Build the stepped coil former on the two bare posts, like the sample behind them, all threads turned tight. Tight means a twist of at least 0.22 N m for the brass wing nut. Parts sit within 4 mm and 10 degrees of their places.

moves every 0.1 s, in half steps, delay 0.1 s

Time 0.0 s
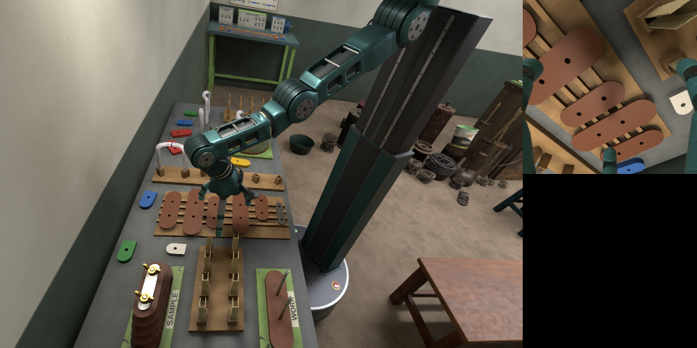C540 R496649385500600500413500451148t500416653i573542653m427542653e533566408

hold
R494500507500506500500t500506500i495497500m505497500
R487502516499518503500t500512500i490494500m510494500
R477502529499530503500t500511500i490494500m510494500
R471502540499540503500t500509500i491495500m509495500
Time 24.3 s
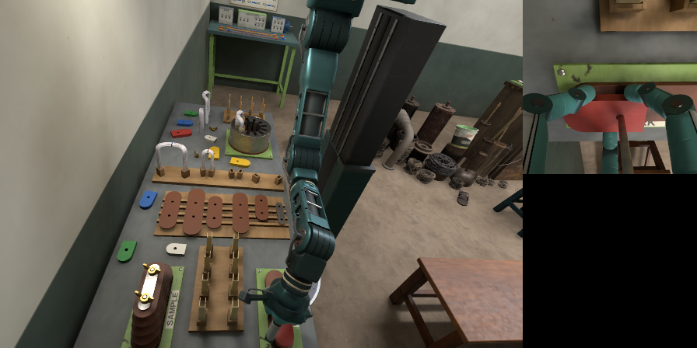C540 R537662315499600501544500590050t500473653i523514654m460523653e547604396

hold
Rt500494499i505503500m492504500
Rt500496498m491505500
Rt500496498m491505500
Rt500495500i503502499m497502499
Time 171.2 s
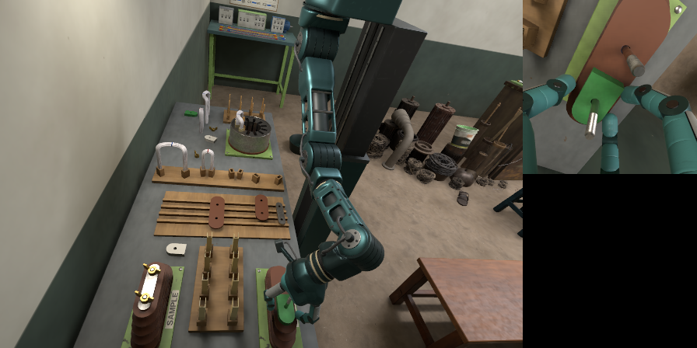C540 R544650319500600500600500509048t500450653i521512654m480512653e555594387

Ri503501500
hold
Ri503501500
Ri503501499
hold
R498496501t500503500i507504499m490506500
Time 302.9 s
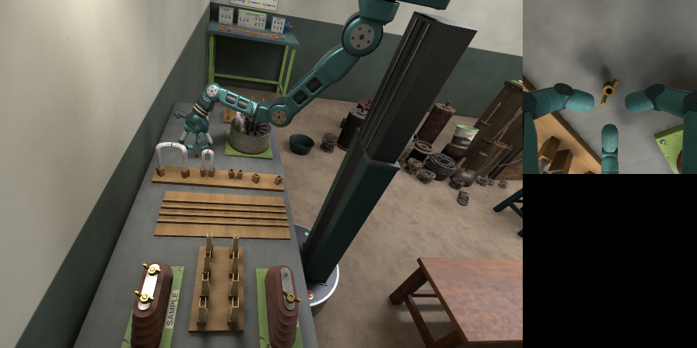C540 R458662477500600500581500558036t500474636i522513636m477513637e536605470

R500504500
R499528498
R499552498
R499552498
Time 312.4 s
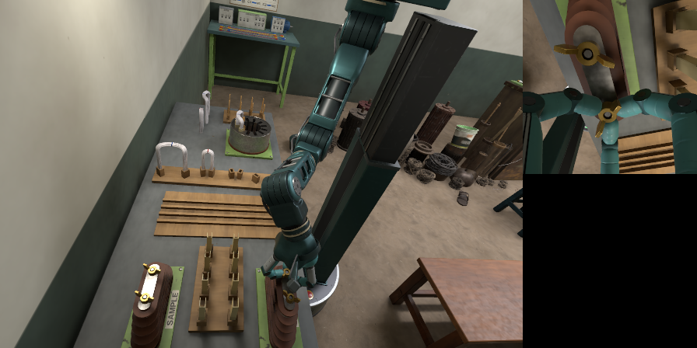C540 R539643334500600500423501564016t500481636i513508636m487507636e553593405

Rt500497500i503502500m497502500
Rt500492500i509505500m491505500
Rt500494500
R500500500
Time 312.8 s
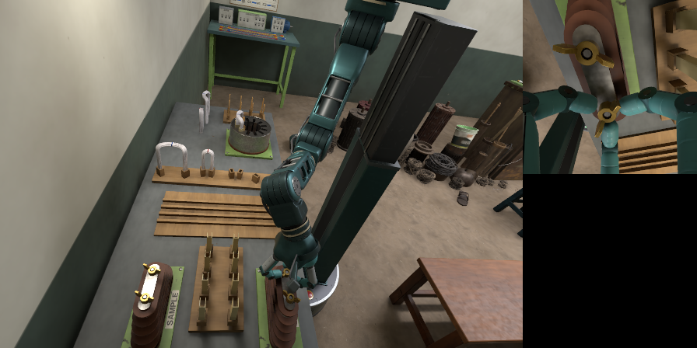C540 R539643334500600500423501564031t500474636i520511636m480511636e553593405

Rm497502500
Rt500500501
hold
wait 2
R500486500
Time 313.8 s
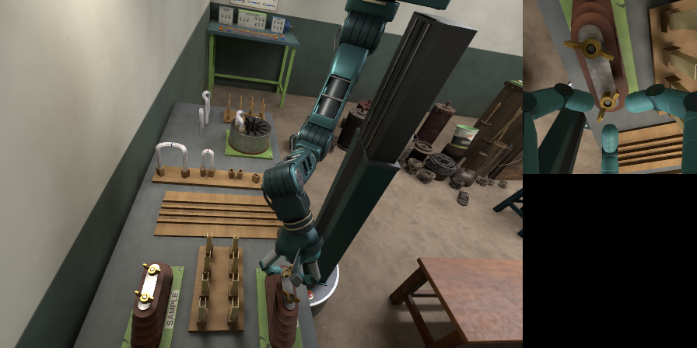C540 R539635334500600500423501564035t500474637i522513636m477513636e552592404

R500470500
R500484500
hold
hold
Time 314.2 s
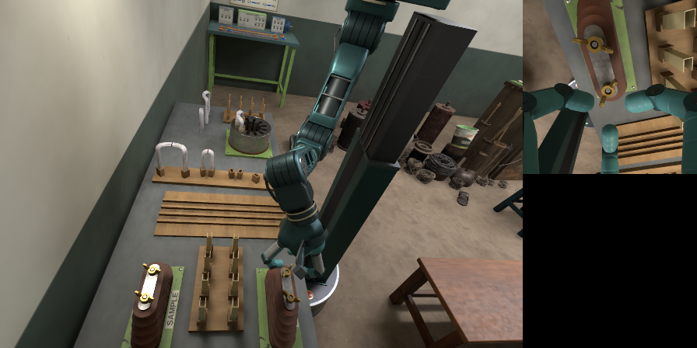C540 R539631334500600500423501564035t500474637i522513636m477513636e552591403

hold
Rt500498502i502501503m498501503
Rt500486511i513507512m487507512
Rt500468516i531518517m469518517
Rt500457513i541524513m459523513
Rt500458504i536521504m464521504
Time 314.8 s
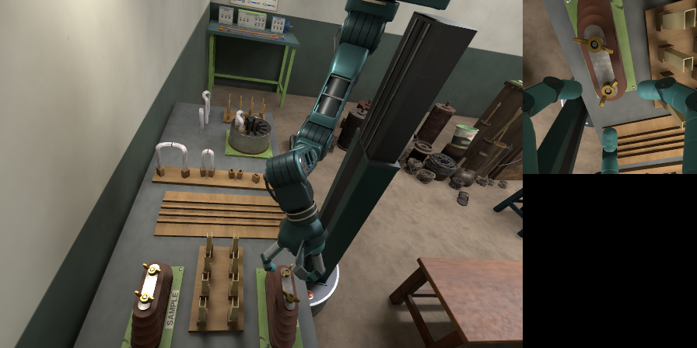C540 R539631334500600500423501564099t500443653i551529654m449529654e552591403

Ri522513499m478513499
Rt500487498i510506498
hold
hold
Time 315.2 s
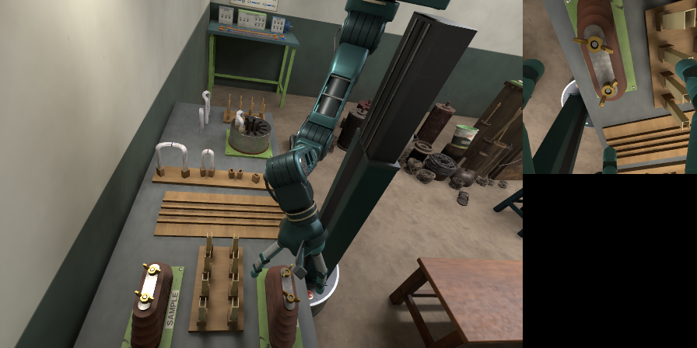C540 R539631334500600500423501564148t500416652i573542652m427542653e552591403

hold
R477486496500504500500
R452476493500508500500
R424494487500514500500
R412522485500516500500
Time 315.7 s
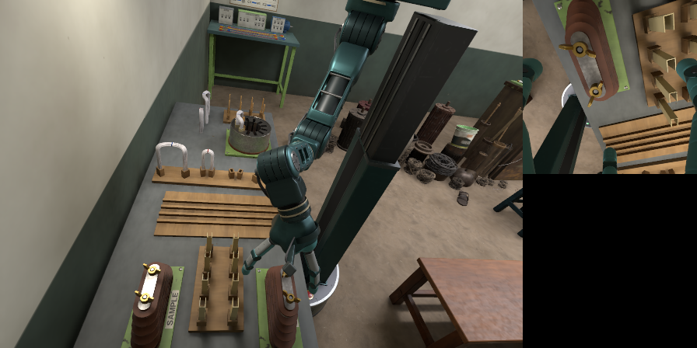C540 R530629332500600500427500569148t500416652i573542652m427542653e547586401

R438542490501512502500
R477548496
R498532501
R503510501498500501500
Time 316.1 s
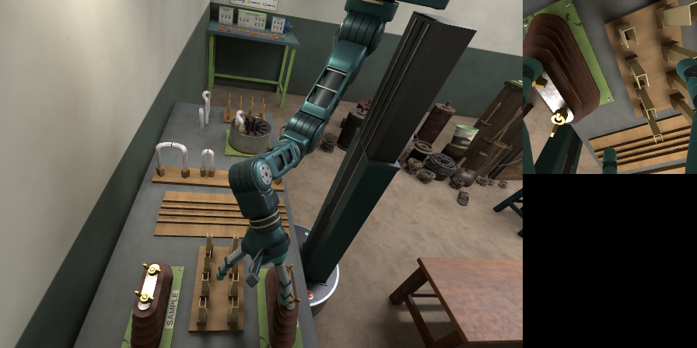C540 R521637331500600501431500572148t500416652i573542652m427542653e543583400

hold
hold
hold
hold
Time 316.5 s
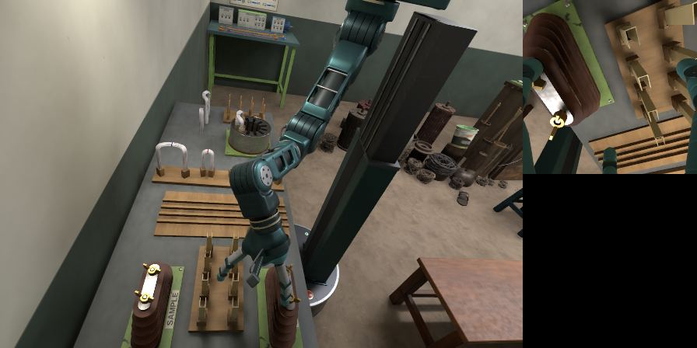C540 R522637331500600500431500572148t500416652i573542652m427542653e543584400

R502500499
R501498497
R501498497
hold
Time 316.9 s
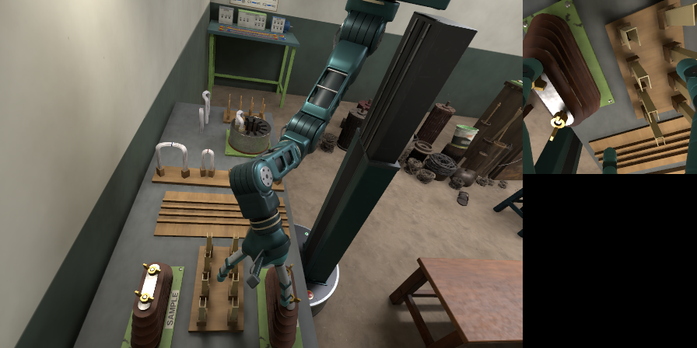C540 R522637330500600500431500572148t500416652i573542652m427542653e543583400

hold
R494502513
R492500524
R498500533
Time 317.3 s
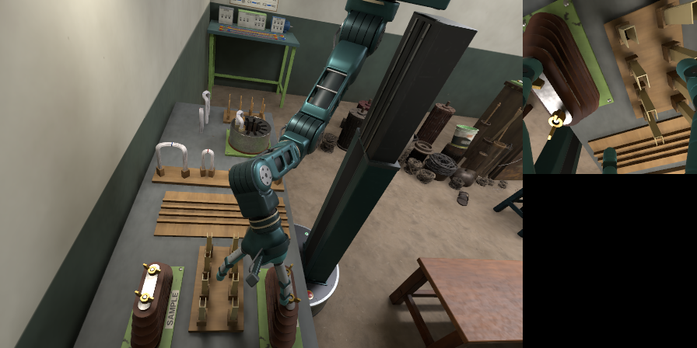C540 R521637333500600500431500572148t500416652i573542652m427542653e543585402

R507500534
R519502531t500501501
R530500522t500502501
R539500506
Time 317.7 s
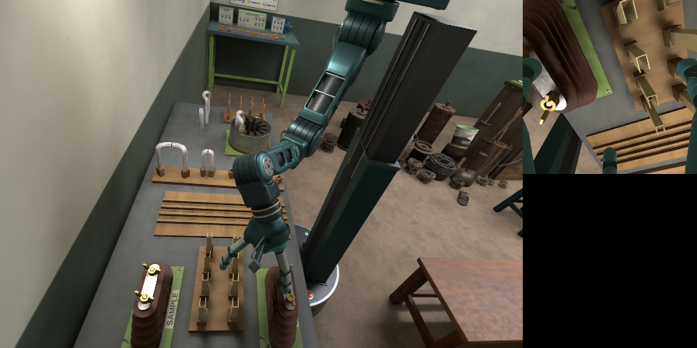C540 R524637339500600499431500573148t500416653i573542652m427542653e546592407

R539500491
R532500477
R521500466t500497499
R506500461t500496499
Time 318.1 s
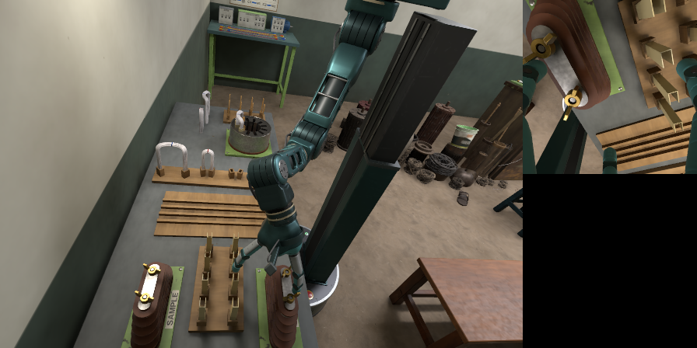C540 R531637335500600500431500573148t500419654i573542652m427542653e549591405

R491500461t500495499
R477500468t500495498
R466500479
R461500494t500498499
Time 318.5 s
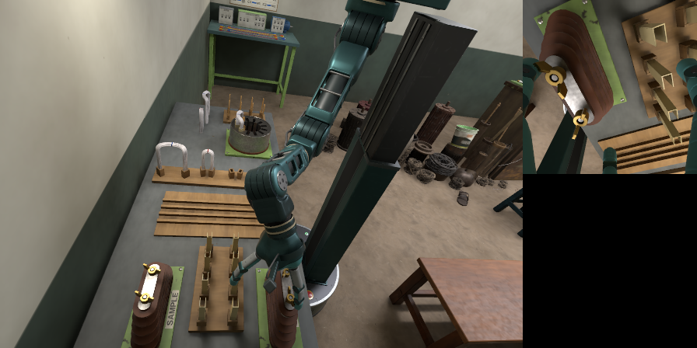C540 R527637328500600500430500572148t500413652i573542652m427542653e546584399

R461500509
R468500523t500502501
R479500534
R494502539t500505502
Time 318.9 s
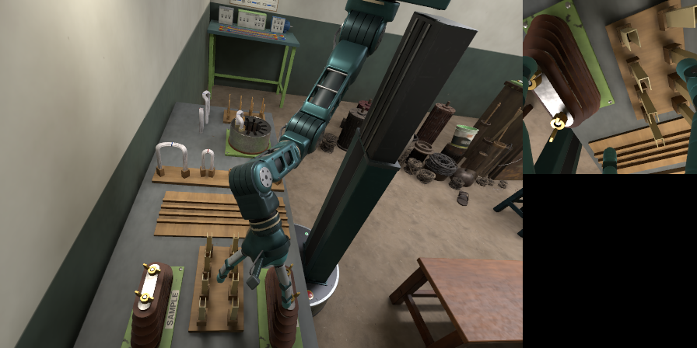C540 R521637332500600500431500572148t500411651i573542652m427542653e543585401

R509500539t500506502
R523502532t500506502
R532502522t500505502
R539500506t500503501
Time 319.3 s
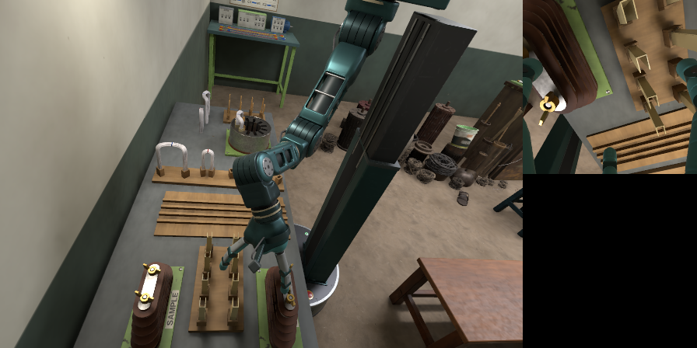C540 R524638339500600499431500573148t500417653i573542652m427542653e546592407

R539500491
R534500476t500498499
R522500468t500496499
R506500461t500494498
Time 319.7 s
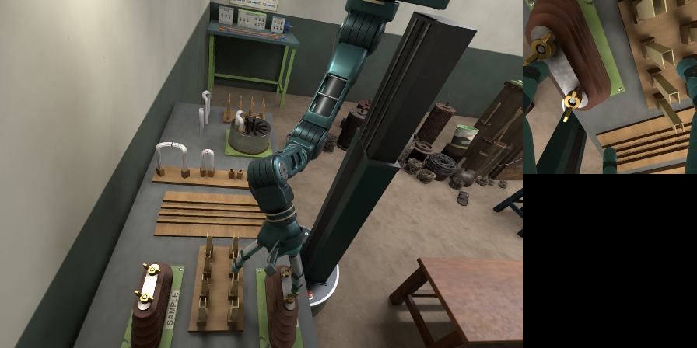C540 R531638335500600500431500573148t500421654i573542652m427542653e549592405

R491500461t500493498
R477500468t500493498
R465498477
R459498495t500497499
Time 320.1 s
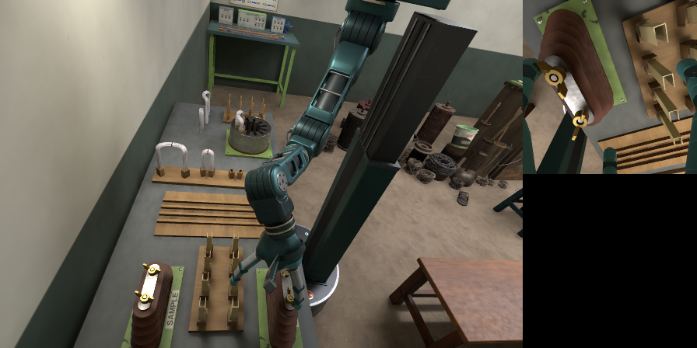C540 R527638328500600500430500572148t500413652i573542652m427542653e546584399

R461500509
R468502523t500502500
R479502534
R494502539t500505502
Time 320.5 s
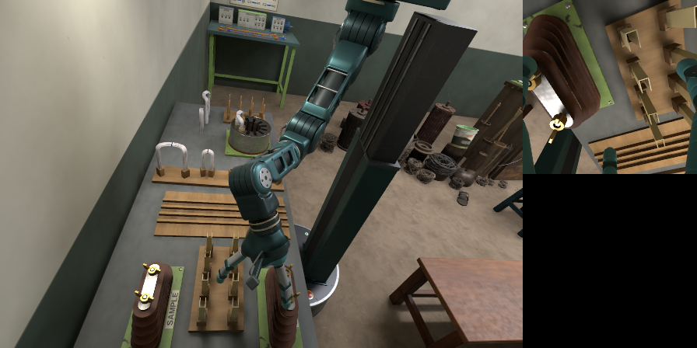C540 R521638332500600500431500572148t500411650i573542652m427542653e543585401

R509500539t500506502
R523500532t500506502
R534500521t500505502
R539500506t500503501
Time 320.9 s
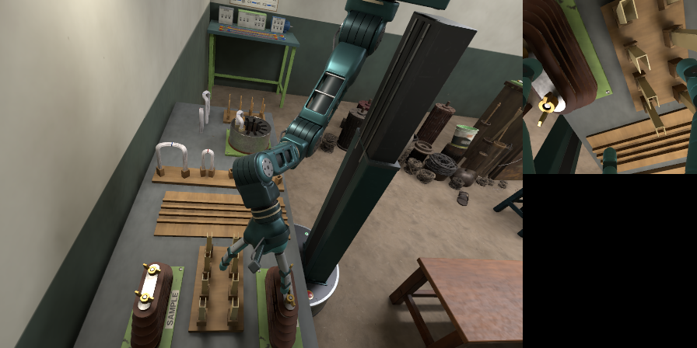C540 R524638338500600499431500573148t500417653i573542652m427542653e546592407

R539502491
R534500476t500498500
R522500468t500496499
R506500461t500495499
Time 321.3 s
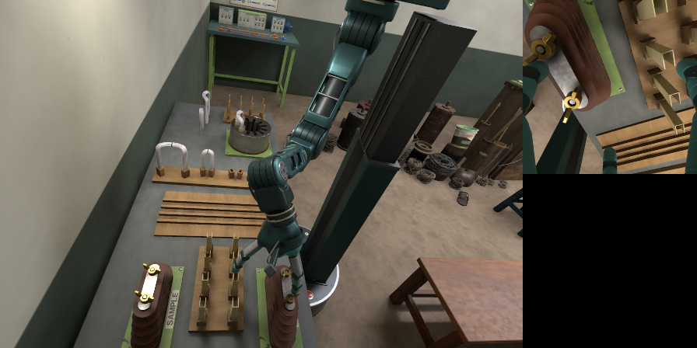C540 R531638335500600500431500573148t500421654i573542652m427542653e549592405

R491500461t500494498
R477500468t500494498
R468498478t500494498
R467498492t500496498
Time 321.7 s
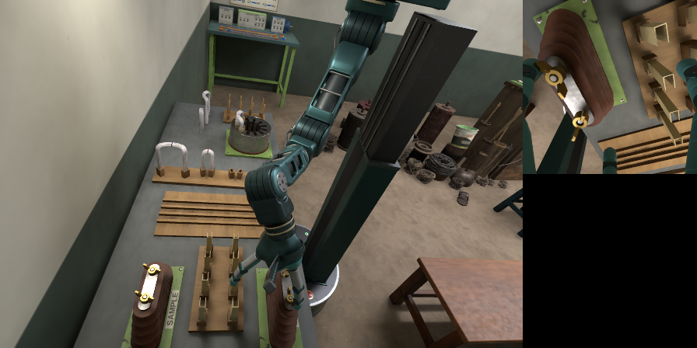C540 R527638328500600500430500572148t500414652i573542652m427542653e546584399

R474500504t500499499
R485500506t500501500
Rt500503501
Rt500504502
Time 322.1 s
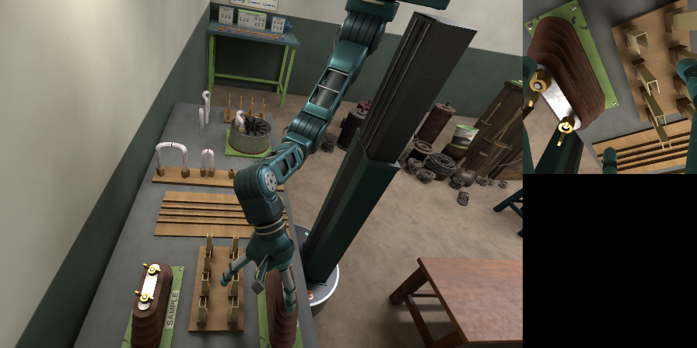C540 R524638329500600500431500572148t500411651i573542652m427542653e544583399

Rt500505502
Rt500505502
R493502505t500505502
R485502512
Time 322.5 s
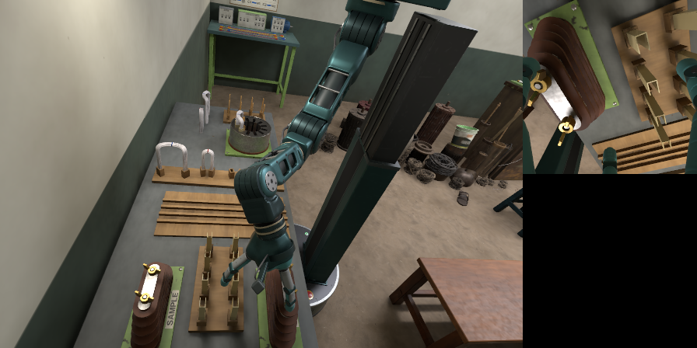C540 R524638329500600500431500572148t500414652i573542652m427542653e544583399

R480500521t500505502
R482500531
R491500536
R508502538t500504501
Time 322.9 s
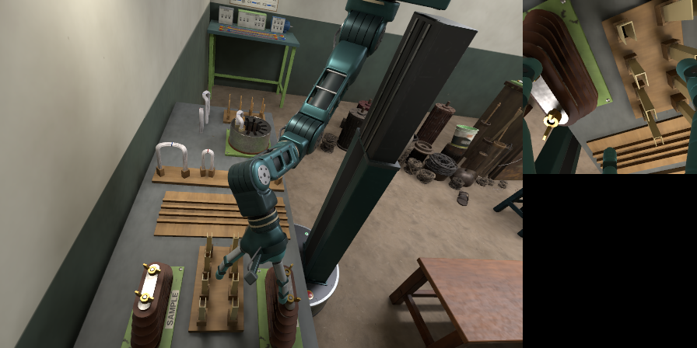C540 R520638334500600500431500572148t500416653i573542652m427542653e543587403

R523500532t500504501
R534500521
R540500504t500500501
R538500487t500497499
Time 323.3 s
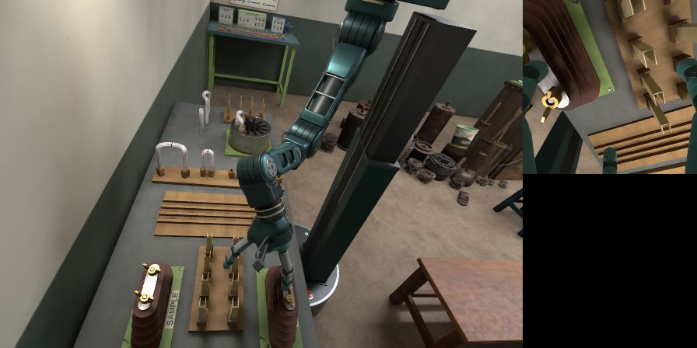C540 R526638339500600500431500573148t500422654i573542652m427542653e547593408

R531500475t500495498
R517502467t500494498
R505500464t500493498
R496500467t500493498
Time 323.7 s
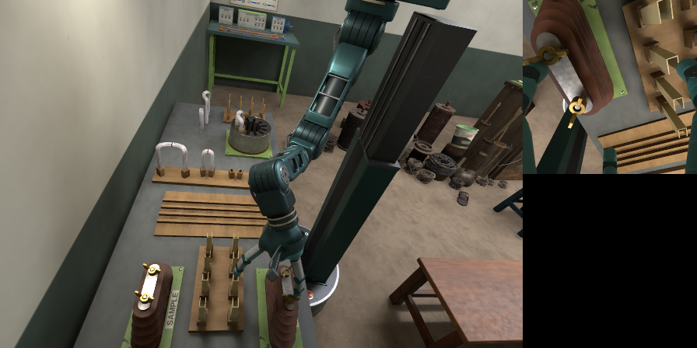C540 R531639333500600500431500572148t500419654i573542652m427542653e549590404

R487500473t500494497
R479500480
R476502488
R476502494
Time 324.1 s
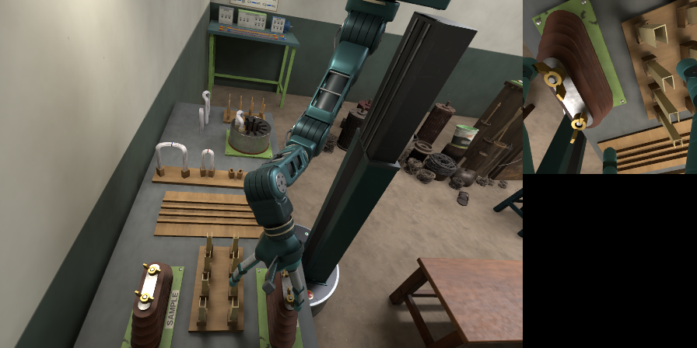C540 R527639329500600500430500572148t500413651i573542652m427542653e546585400

R477502501
R475500503t500502501
R478500509t500503502
R481500512t500505503
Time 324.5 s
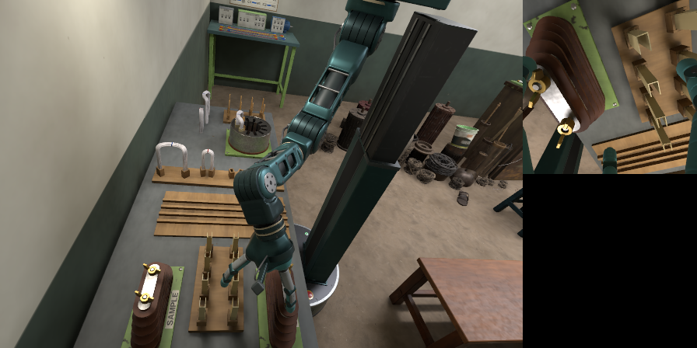C540 R523639329500600500430500572148t500409649i573542652m427542653e544583399

R484502515t500507504
R487502520t500510504
R488502520t500511504
R493502516t500513505
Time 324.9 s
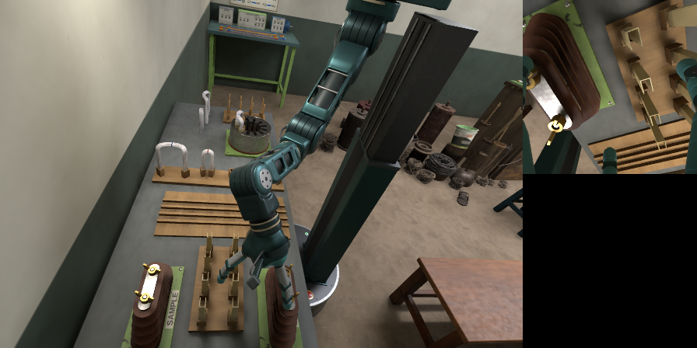C540 R521639331500600499431501572148t500408650i573542652m427542653e543585401

R498502505t500514505
R502500493t500515506
R500498489t500515505
R499500496
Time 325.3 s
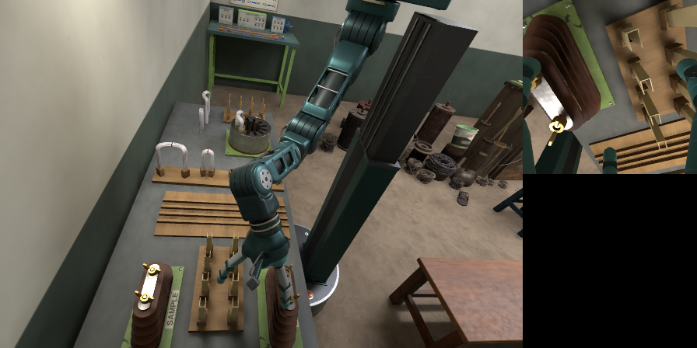C540 R522638330500600499431500572148t500417653i573542652m427542653e543583400

hold
Rt500506502
Rt500505502
Rt500504501
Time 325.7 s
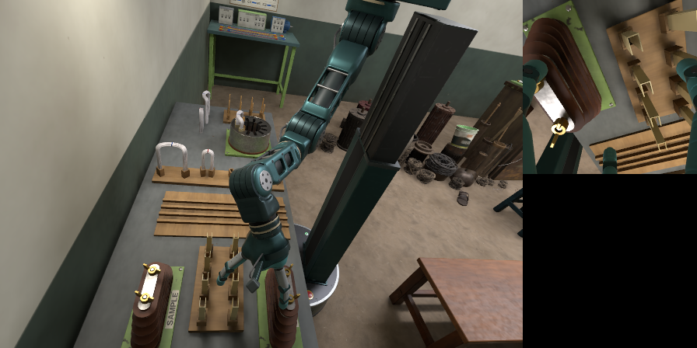C540 R522638329500600499431500572148t500419654i573542652m427542653e543582399

R500502504t500503501
R498502507t500503501
R497502510t500502501
R497504514t500502501
R497504519t500502501
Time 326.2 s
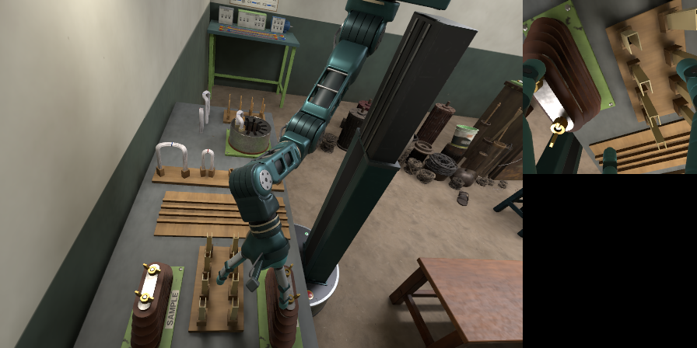C540 R522638330500600499431500573148t500417653i573542652m427542653e543583400

R498502522
R500502526
R504502526t500506502
R507502528t500507502
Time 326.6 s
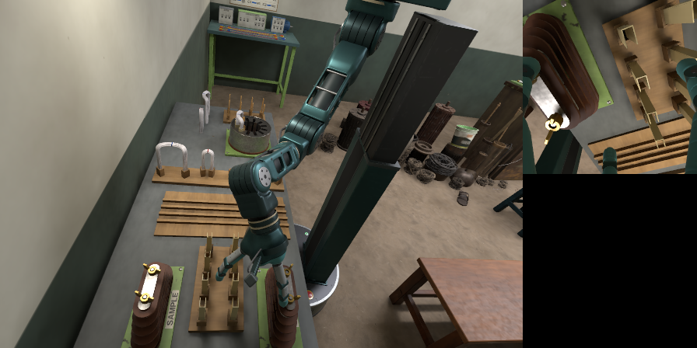C540 R521639332500600499432500573148t500413652i573542652m427542653e544586403

R514502529502504499500
R525502535502518499500
R540500542502534499500t500508503
R553500546501548497500
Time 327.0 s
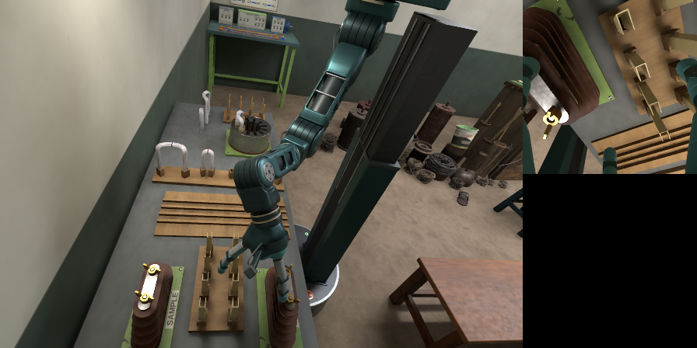C540 R523639336499600499441500581148t500413652i573542652m427542653e548594409

R564502543501558497500t500508503
R570502537501560497500t500508503
R574500529501556497500t500509503
R572500519501550497500
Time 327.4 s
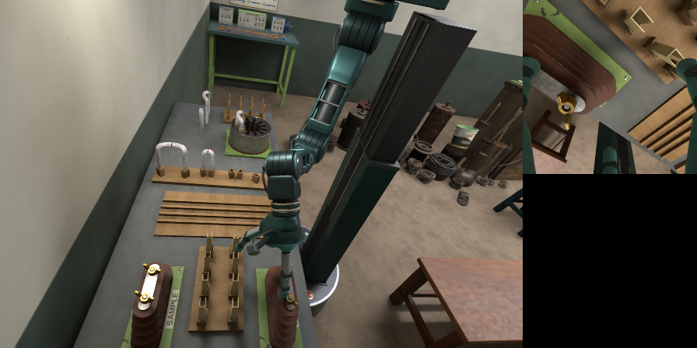C540 R533639342499600499484501599148t500413652i573542652m427542653e559604418

R565500513501534497500t500510503
R550500508501512497500
R542500507
R538502509t500509503
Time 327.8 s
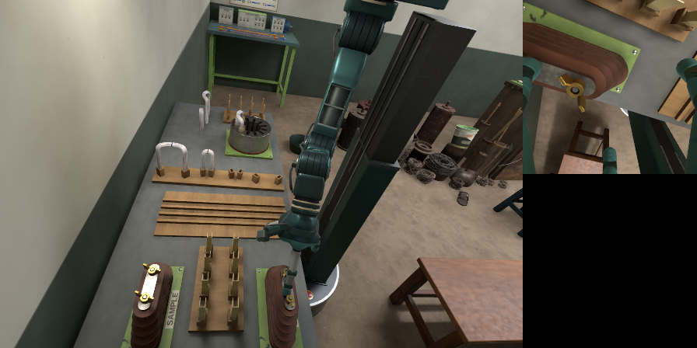C540 R541639343499600499511501599148t500415652i573542652m427542653e564606419

R540502510t500509503
R544500508
R544500508
Rt500510503
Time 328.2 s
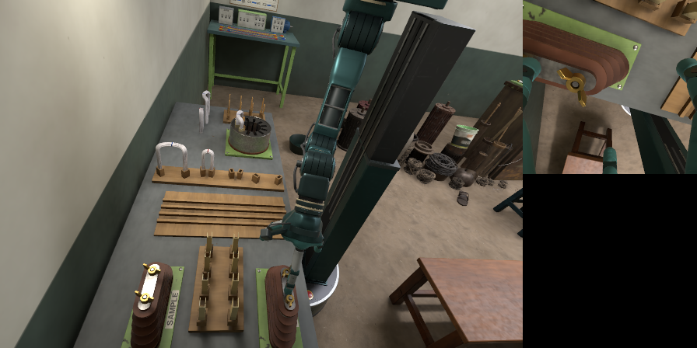C540 R542639344499600499513501599148t500414652i573542652m427542653e565606420

hold
Rt500511504
Rt500512504
hold
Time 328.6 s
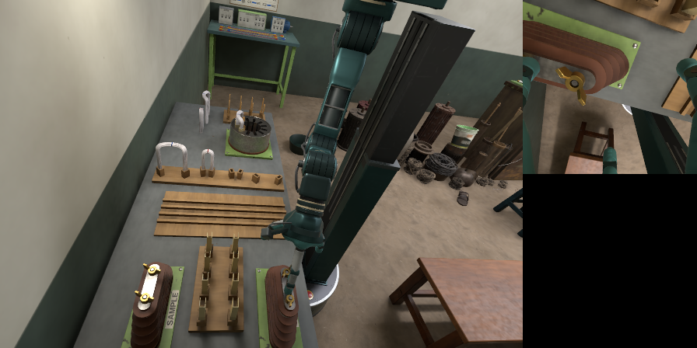C540 R542639344499600500515501599148t500413652i573542652m427542653e566606420

Rt500513504
R531500503
R520500496t500514504
R509500496t500513504
R502500499
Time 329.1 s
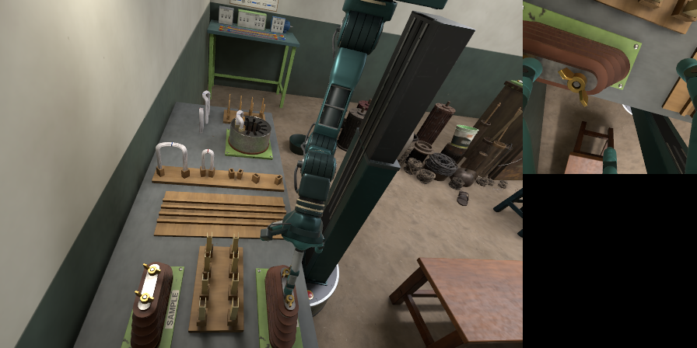C540 R542638343499600499513501599148t500418653i573542652m427542653e564605419

R497500503
R490502508t500506502
R490502508t500503501
R493500505t500497499
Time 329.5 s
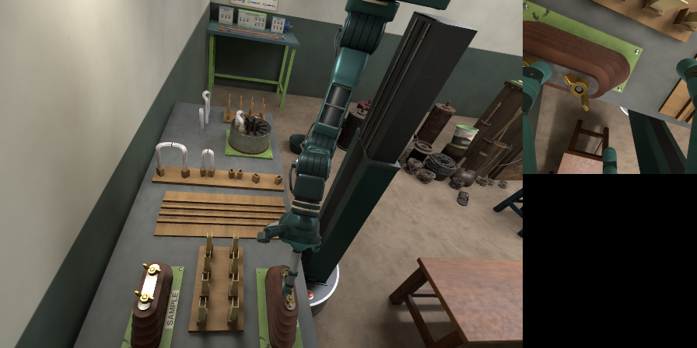C540 R540638343500600500507500600145t500425656i573542652m427542653e563605418

Rt500492497
Rt500492497
Rt500494498
hold
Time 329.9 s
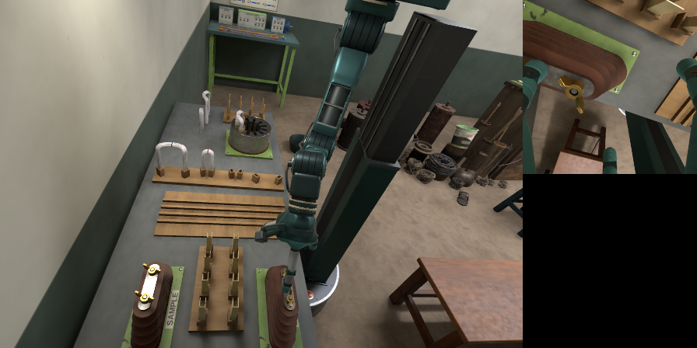C540 R539638343500600500506500600148t500418653i573542652m427542653e562605418

hold
R521500498500522500500
R525500499500526500500
hold
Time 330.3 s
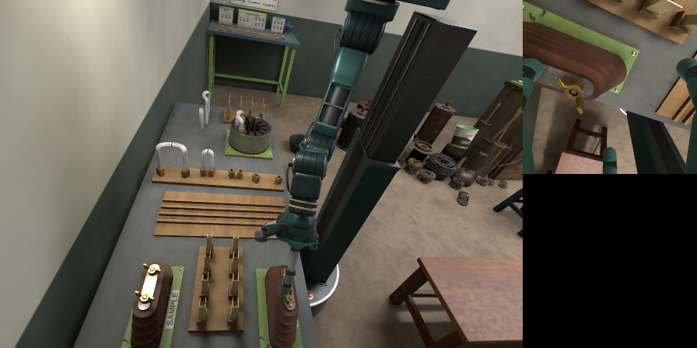C540 R541638343500600500515500599148t500416652i573542652m427542653e564606419

hold
R500502500
hold
R500500500500498500500
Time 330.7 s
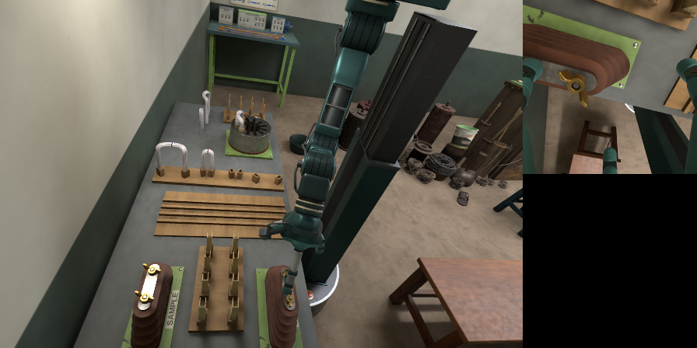C540 R542639343500600500517500598148t500416652i573542652m427542653e564606419

R498498501500488500500
R497498503500480500500
R503498503500484500500
R513498501
